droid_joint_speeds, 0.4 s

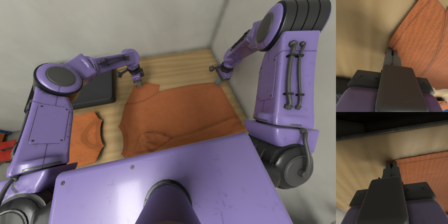R joints 122 15 -17 85 23 -43 67, 517 -439 815, 1 0 -100, -100 -6 -1, 6. L joints 99 3 44 55 -33 -71 -29, 611 76 815, 0 0 -100, -100 -6 0, 5. Torso joints 731. Base. Head -12 66. Camera 107 -12 1424, 40 -8 -91, -21 -98 0

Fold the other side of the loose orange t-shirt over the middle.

[0.00, 0.00, 0.00, 0.01, 0.00, 0.00, -0.01, 0.92, 0.01, 0.01, 0.00, 0.02, 0.00, 0.01, 0.00, 0.93, 0.000, 0.000, 0.000, 0.000, 0.00, 0.00]
